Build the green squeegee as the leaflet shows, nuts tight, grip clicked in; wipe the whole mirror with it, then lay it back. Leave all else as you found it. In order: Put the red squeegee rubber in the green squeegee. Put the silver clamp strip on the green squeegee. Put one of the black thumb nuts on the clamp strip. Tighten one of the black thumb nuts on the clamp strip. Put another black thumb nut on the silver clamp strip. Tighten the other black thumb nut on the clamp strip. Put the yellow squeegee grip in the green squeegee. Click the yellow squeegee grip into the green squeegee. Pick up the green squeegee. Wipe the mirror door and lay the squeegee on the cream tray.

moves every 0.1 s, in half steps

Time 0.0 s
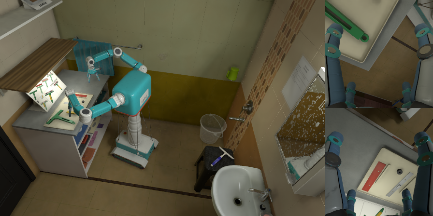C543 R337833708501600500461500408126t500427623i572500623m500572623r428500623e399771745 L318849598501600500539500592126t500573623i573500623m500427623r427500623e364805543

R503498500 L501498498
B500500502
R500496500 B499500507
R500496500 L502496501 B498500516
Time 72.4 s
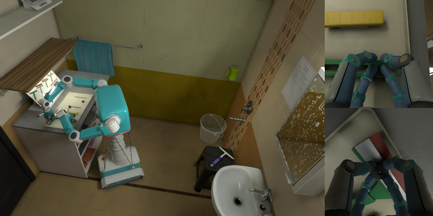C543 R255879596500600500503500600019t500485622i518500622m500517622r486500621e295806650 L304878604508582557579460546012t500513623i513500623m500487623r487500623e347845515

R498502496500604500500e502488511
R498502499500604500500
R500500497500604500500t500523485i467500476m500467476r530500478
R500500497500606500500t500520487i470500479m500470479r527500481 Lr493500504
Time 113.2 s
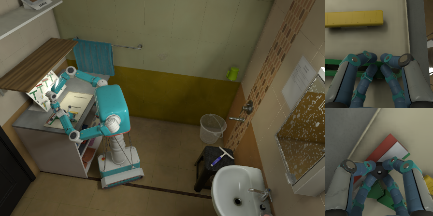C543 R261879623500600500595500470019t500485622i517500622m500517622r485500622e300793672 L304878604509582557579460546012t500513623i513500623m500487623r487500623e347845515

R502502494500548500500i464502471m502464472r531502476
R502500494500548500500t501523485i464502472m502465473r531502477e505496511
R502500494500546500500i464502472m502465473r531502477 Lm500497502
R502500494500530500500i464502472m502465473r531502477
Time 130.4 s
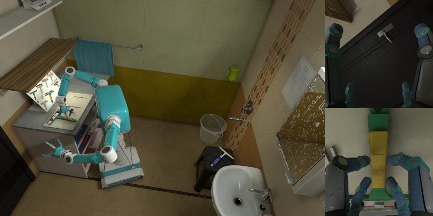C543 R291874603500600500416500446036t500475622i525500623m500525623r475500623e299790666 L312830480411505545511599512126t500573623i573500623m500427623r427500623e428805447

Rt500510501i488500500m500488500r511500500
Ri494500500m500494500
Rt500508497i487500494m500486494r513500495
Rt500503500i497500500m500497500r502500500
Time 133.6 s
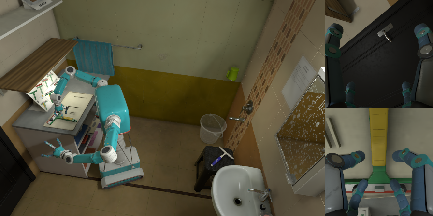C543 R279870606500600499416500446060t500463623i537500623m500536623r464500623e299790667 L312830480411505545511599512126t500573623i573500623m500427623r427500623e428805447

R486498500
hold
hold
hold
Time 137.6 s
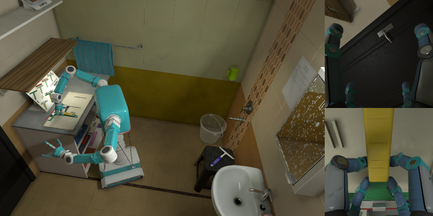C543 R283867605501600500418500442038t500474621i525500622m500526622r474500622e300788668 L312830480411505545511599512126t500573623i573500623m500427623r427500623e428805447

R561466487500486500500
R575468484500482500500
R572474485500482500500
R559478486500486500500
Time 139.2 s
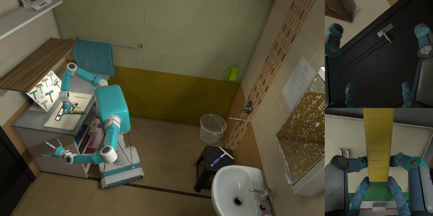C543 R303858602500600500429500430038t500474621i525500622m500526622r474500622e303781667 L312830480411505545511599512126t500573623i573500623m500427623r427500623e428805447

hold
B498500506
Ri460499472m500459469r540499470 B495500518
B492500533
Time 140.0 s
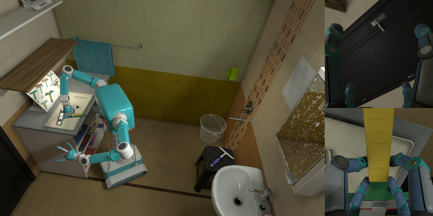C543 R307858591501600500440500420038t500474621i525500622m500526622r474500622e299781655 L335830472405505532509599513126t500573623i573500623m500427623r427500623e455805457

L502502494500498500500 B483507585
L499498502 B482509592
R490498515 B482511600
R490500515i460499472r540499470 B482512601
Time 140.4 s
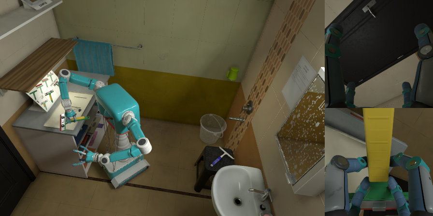C543 R317858576501600499458500409038t500474621i525500622m500526622r474500622e295781642 L369830465401504511506599514126t500573623i573500623m500427623r427500623e486805472

R500498493502498501500i460499472r540499470 B482512601
R501498488502498501500i460499472m499459469r540499470 B481509600
Ri460499472m499459469r540499470 B481506594
Ri460499472m499459469r540499470 B482503582
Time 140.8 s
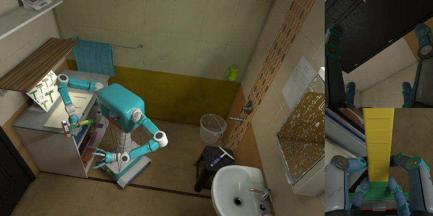C543 R329858561500600499474500403038t500474621i525500622m500526622r474500622e295782619 L399830460400504494503599515126t500573623i573500623m500427623r427500623e514805488

Ri460499472m499459469r540499470 B486501562
R496500495i460499472m499459469r540499469 L497502490 B491498539
Ri460499473m499459469r540499470 L492498497 B496496521
Ri460499473m499459469r540499470 B500495513
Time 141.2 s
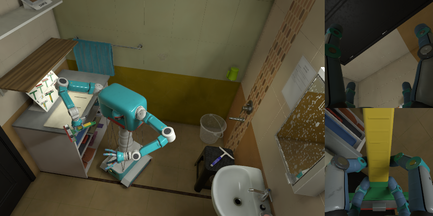C543 R338859552500600500485500401038t500474621i525500622m500526622r474500622e298782607 L418831460402505483502599516126t500573623i573500623m500427623r427500623e529806500

Ri460498473m499459469r540499470 B503495515
Ri460498472m499459469r540499470 B506495523
R500496497i460498472m499459469r540499470 B508494532
Ri460498472m499459469r540498469 B508494541
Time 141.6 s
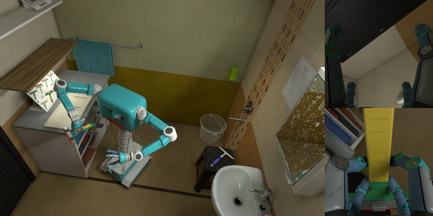C543 R340859546500600500490500401038t500474621i525500622m500526622r474500622e298782600 L424831457402505478501599516126t500573623i573500623m500427623r427500623e533806502

Ri460498472m499459469r540498469 B508493550
Ri460498473m499459469r540498470 B509492559
Ri460498473m499459469r540498470 B510491567
Ri460498473m499459469r540498470 L503500495 B511489573
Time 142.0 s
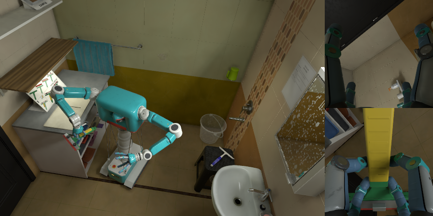C543 R347859532500600500501500400038t500474621i525500622m500526622r474500622e299782580 L440831454406505468499599516126t500573623i573500623m500427623r427500623e544806511

Ri460498473m499459469r540498470 B512487578
R502498497i460498473m499459469r540498470 B514485583
Rt500528484i460498473m499459469r540498470 B515483589
R501496496i460498473m499459469r540498470 B517481596
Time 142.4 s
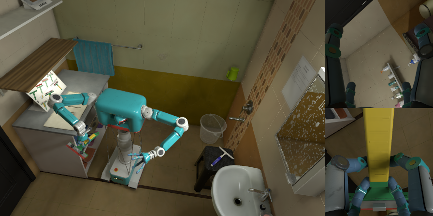C543 R361859514500600500519500402038t500474621i525500622m500526622r474500622e305782552 L468831453413505451497599516126t500573623i573500623m500427623r427500623e559806528

Ri460498473m499459469r540498470 B518479602
Ri460498473m499459469r540498470 L501498498 B519477608
Ri460498473m499459469r540498470 B521476618
Ri460498473m499459469r540498470 L506500495 B522474621
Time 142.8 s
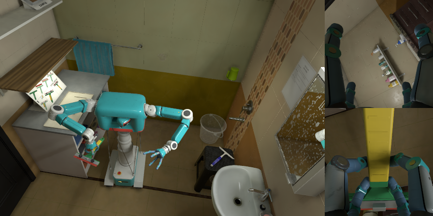C543 R385858493500600500542500409038t500474621i525500622m500526622r474500622e319782521 L503831460427505431493599514126t500573623i573500623m500427623r427500623e572806552

Ri460498473m499459469r540498470 B520471619
Ri460498473m499459469r540498470 B517468622
Ri460498472m499459468r540498469 B514466624
Ri460498472m499459469r540498469 B511463621
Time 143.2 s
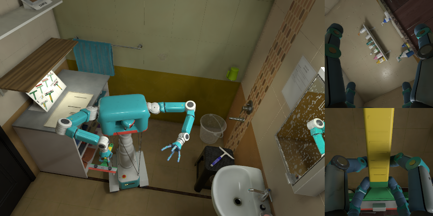C543 R417858478499600500564501423038t500474621i525500622m500526622r474500621e343782488 L540832476447504415488599512126t500573623i573500623m500427623r427500623e580806582

Ri460498473m499459469r540498470 B511465612
Ri460498473m499459469r540498470 L460484504 B514466612
Ri460498472m499459469r540498469 B512469604
Ri460498472m499459469r541498469 B511473599
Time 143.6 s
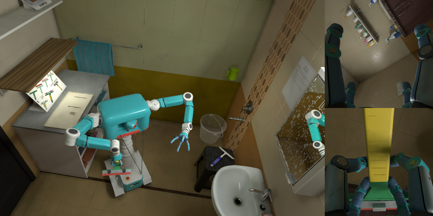C543 R438858471500600500580500440038t500474621i525500622m500526622r474500621e363782465 L558830498468505405487599509126t500573623i573500623m500427623r427500623e575805611

Ri461498472m499459469r541498469 B509475598
Ri461498473m499459469r541498469 B508479582
Ri461498473m499459469r541498469 L518502520 B509483568
R509494509i461498473m499459469r541498469 B510484569
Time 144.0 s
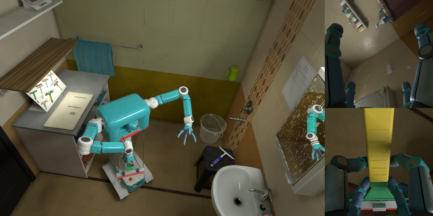C543 R459858470499600500589501454038t500474621i525500622m500526622r474500622e388781451 L573833516484504401484598507126t500573623i573500623m500427623r427500623e566805635

Ri461498473m499459469r541498469 B511485578
Ri461498473m499459469r541498469 B513486580
Ri461498473m499459469r541498469 B514488576
Ri461498473m499459469r541498469 B507487568
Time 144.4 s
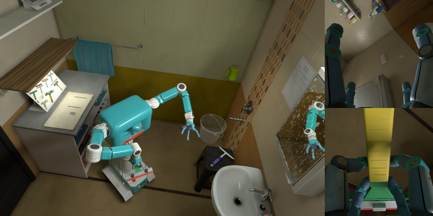C543 R475858469500600501594500466038t500474621i525500622m500526622r474500622e403780442 L582831530498505400484599506126t500573623i573500623m500427623r427500623e559803649

Ri461498473m499459469r541498469 L490498510 B497485552
Ri461498473m499459469r541498469 L477494501 B494485525
R485500497i461498473m499459469r541498469 L479492495498502499500
R506508487502502501500i461498473m499459469r541498469
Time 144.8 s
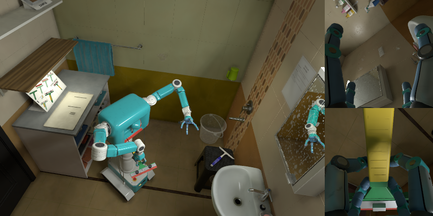C543 R477857474501600500596499473038t500474621i525500622m500526622r474500622e413780440 L579830542503504400485599504126t500573623i573500623m500427623r427500623e550803659

Ri461498473m499459469r541498469
Ri461498473m499459469r541498469 L493500490
Ri461498473m499459469r541498469
R491490520i461498473m499459469r541498469
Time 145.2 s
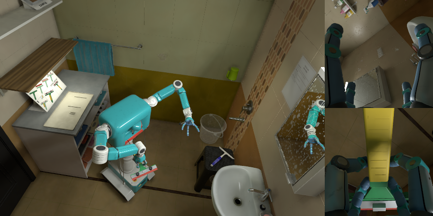C543 R478859471500600501596501472038t500474621i525500622m500526622r474500622e412780440 L581831539503505400484599505126t500573623i573500623m500427623r427500623e550802660

Ri461498473m499459469r541498469 L489500512
Ri461498473m499459469r541498469
Ri461497473m499459469r541498469
Ri461497473m499459469r541498469
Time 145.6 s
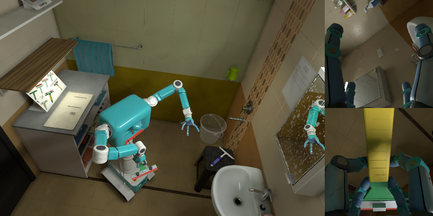C543 R478859472500600501596501472038t500474621i525500622m500526622r474500622e412780440 L581831539503505400484599505126t500573623i573500623m500427623r427500623e550803660

Ri461497473m499459469r541498469 L489498509 B500500500
R494494505i461497473m499459469r541498468 L488494506
R494490501i461497473m499459469r541498468e529518494 L490488500e521514478
R498482496i461497473m499459469r541498468e527518490 L495480497e522506479
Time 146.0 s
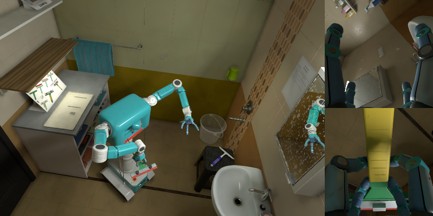C543 R477856473500600501596500472038t500474621i525500622m500526622r474500621e412780440 L580829540503505400484599504126t500573623i573500623m500427623r427500623e549802660

R498472496i461497473m499459469r541498468e527508492 L494474498e521498481
R493462503i461497473m499459469r541498468e528498495 L490464503e518492481
R494454505i461497473m499459469r541498468e527492497 L490454507e518486481
R496452502i461497473m499459469r541498468e527490497 L492452504e518484481
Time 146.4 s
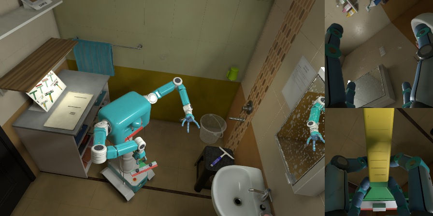C543 R478849473500600501596500472038t500474621i525500622m500526622r474500621e411778438 L580821540503505400484599504126t500573623i573500623m500427623r427500623e549795661

R497454498i461497473m499459469r541498468e528486498 L494456501e519484479
R497456498i461497473m499459469r541498468e530482499 L493456500e519482479
R496456502i461497473m499459469r541498468e532480500 L492458504e519480479
R495456504i461497473m499459469r541498468e530480502 L492458504e521480478
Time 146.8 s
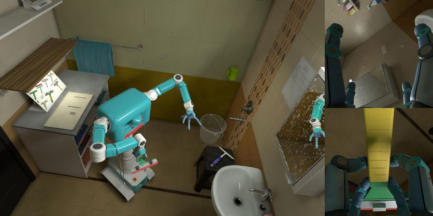C543 R478837473500600501596500472038t500474621i525500622m500526622r474500621e411772437 L580810540503505400484599505126t500573623i573500623m500427623r427500623e549787662

R494462501i461497473m499459469r541498468e530482502 L492462504e521486478
R496464499i461497473m499459469r541498468e533484502 L492464501e521488478
R496460499i461497473m499459469r541498468e533480502 L492462501e521484478
R496458502i461497473m499459469r541498468e533478502 L490456503e521480478
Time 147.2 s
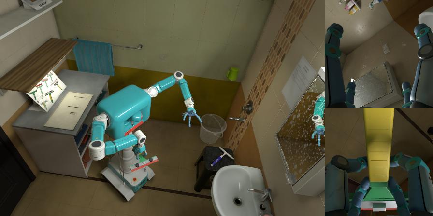C543 R478829472500600501596500472038t500474621i525500622m500526622r474500621e410765436 L580801540503505400484599505126t500573623i573500623m500427623r427500623e549779662

R496456502i461497473m499459469r541498468e533476502 L491456506e521478478
R496454502i461497473m499459469r541498468e532476503 L492456504e521478478
R494458501i461497474m499459469r541498468e532480503 L492460504e522480476
R494458501i461497474m499459469r541498468e533480502 L490458503e522480476
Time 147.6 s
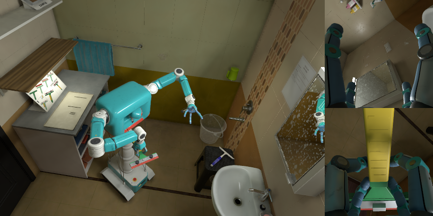C543 R478820473500600501596500472038t500474621i525500622m500526622r474500621e410758436 L580793540503505400484599505126t500573623i573500623m500427623r427500623e548770662

R496456499i461497474m499459469r541497468e535478503 L490456503e522480476
R496456499i461497474m499459469r541497468e535476503 L492458504e522478476
R496454502i461497474m499460469r541497468e535476503 L492456504e522476476
R496456502i461497474m499460469r541497468e535476503 L492456504e522478476
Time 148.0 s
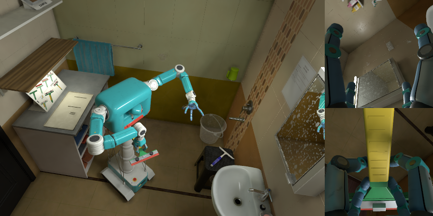C543 R478809473500600501596500472038t500474621i525500622m500526622r474500621e410751435 L580782540503505400484599505126t500573623i573500623m500427623r427500623e548761662

R494456501i461497474m498460469r541497468e535478503 L490456503e522478476
R494454501i461497474m498460469r541497468e535478503 L492456504e520476475
R494452501i461497473m498460469r541497467e537476504 L491454506e520476475
R496456502i461497473m498460469r541497467e537478504 L491456506e520478475
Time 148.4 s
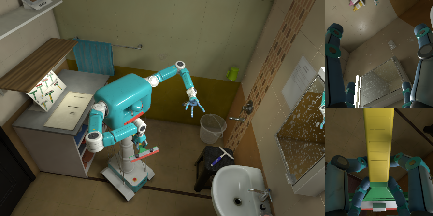C543 R478799473500600501596500472038t500474621i525500622m500526622r474500621e410743435 L580772540503505400484599505126t500573623i573500623m500427623r427500623e548751662

R496458502i461497473m498460469r541497467e537480504 L491458506e522480476
R494460501i461497473m498460469r541497467e537482504 L492460504e523482475
R494464501i461497473m498460469r541497467e537484504 L492464504e523484475
R494472501i461497473m498460469r541497467e537492504 L491472506e523492475
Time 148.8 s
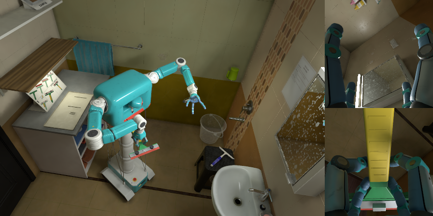C543 R478791473500600501596500472038t500474621i525500622m500526622r474500621e410737434 L580764540503505400484599505126t500573623i573500623m500427623r427500623e548743663

R494482501i461497473m498460469r541497467e537504504 L491482506e519502477
R494490501i461497474m498460469r541497467e537514507
R497496500i461497474m498460469r541497467
Ri461497474m498460469r541497467
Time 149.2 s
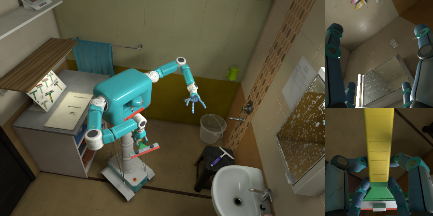C543 R478790473500600501596500472038t500474621i525500622m500526622r474500621e410737434 L580762540503505400484599505126t500573623i573500623m500427623r427500623e548741663

Ri461497474m498460469r541497467
Ri461497474m498460469r541497467
Ri461497474m498460469r541497467
R494498501i461497474m498460469r541497467 B503500500
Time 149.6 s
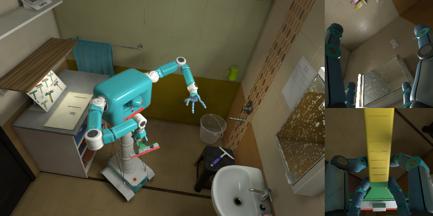C543 R478790473500600501596500472038t500474621i525500622m500526622r474500621e410737434 L580762540503505400484599505126t500573623i573500623m500427623r427500623e548741663

Ri461497474m498460469r541497467 B510500499
Ri461497474m498460469r541497467 B519500497
Ri461497474m498460469r541497467 B529500495
Ri461497474m498460469r541497467 B538500493
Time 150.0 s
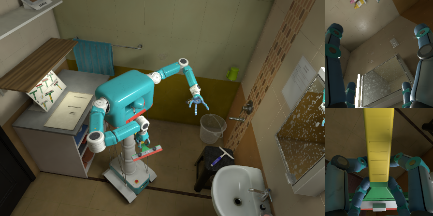C543 R483790466501600501596500471038t500474621i525500622m500526622r474500621e416737429 L586762533502505400485599505126t500573623i573500623m500427623r427500623e555741656

Ri461497474m498460469r541497467 B546499492
Ri461497474m498460469r541497467 B553499496
Ri461497474m498460469r541497467 B560499500
Ri461497474m498460469r541497467 L509506494 B565499496
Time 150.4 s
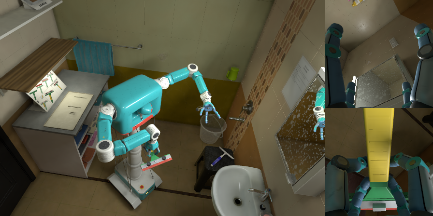C543 R501790448500600501595501468038t500474621i525500622m500526622r474500621e432737415 L606763512499505400483599505126t500573623i573500623m500427623r427500623e575742637

Ri461497474m498460469r541497467 B568498494
Ri461497474m498460469r541497467 L481490506 B569498497
Ri461497474m498460469r541497466 B569498494
Ri461497474m498460469r541497466 L551520487 B567498494
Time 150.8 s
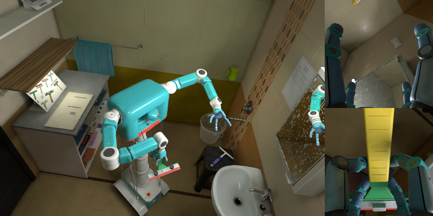C543 R516788431501600499594499466038t500474621i525500622m500526622r474500621e451738396 L622761492496503400485599504126t500573623i573500623m500427623r427500623e601744610

Ri461497474m498460469r541497466 B564500499
Ri461497474m498460469r541497466 B559500498
Ri461497474m498460469r541497466 B554500496
Ri461497474m498460469r541497467 B546500501
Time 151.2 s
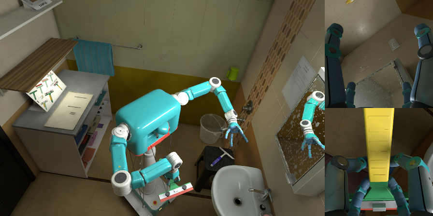C543 R532791405500600502593500463038t500474621i525500622m500526622r474500621e469738379 L641762463494505400485599506126t500573623i573500623m500427623r427500623e621743589

Ri461497474m498460469r541497466 B536500505
Ri461497474m498460469r541497466 B527500505
Ri461497474m498460469r541497466 B518500505
Ri461497474m498460469r541497466 B510500505
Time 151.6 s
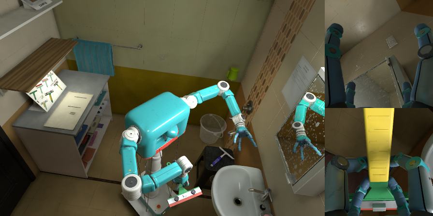C543 R542791398499600501593501463038t500474621i525500622m500526622r474500621e474737369 L650763455493505400484598506126t500573623i573500623m500427623r427500623e630743580

Ri461497474m498460469r541497467 B505500508
Ri461497474m498460469r541497466 B502500514
Ri461496474m498460469r541497466 L467488543 B503500524
R496502499i461496474m498460469r541497466 L487502508 B505500535
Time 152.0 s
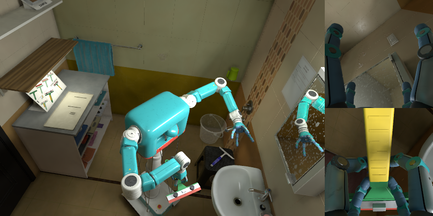C543 R540789402502600500594499466038t500474621i525500622m500526622r474500621e475736368 L646760463496505400486599505126t500573623i573500623m500427623r427500623e627740586

Ri461496474m498460469r541497466 L517514497 B509499542
R535506495i461496474m498460469r541497466 B510498551
Ri461496475m498460470r541497467 L534516497 B511497562
Ri461496474m498460469r541497466 L521508498 B512496570
